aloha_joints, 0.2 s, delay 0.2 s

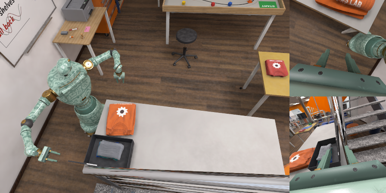R joints 112 73 -93 62 -47 57 -78, 648 -520 345, 83 48 -28, 50 -86 0, 44. L joints 66 83 -44 121 136 -115 26, 402 371 176, 5 -15 -99, -76 -64 6, 51. Torso joints 261. Base. Camera 1500 -251 1766, -41 34 -85, 74 66 -9
[1.152, 1.449, -0.772, 2.116, 2.366, -2.002, 0.452, 0.46, 1.961, 1.281, -1.622, 1.073, -0.814, 0.990, -1.355, 0.40, 0.261, 0.000, 0.000, 0.000]

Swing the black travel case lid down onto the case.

[1.152, 1.446, -0.773, 2.113, 2.365, -2.004, 0.452, 0.46, 1.914, 1.253, -1.595, 1.057, -0.743, 0.928, -1.360, 0.32, 0.261, 0.000, 0.000, 0.000]
